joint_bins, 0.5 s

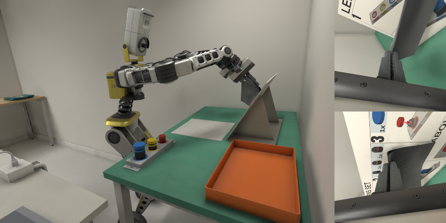R joints 95 34 -82 69 -114 63 -57, 696 -213 235, 70 6 -71, -71 -7 -71, 3. L joints 106 2 -102 56 -111 67 -23, 675 6 236, 71 6 -71, -70 -7 -71, 2. Torso joints 349. Base. Camera 446 -1157 366, -18 95 -25, 98 17 -7

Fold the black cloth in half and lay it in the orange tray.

128 129 128 129 128 128 128 14 128 128 128 128 128 128 128 6 128 112 128 108
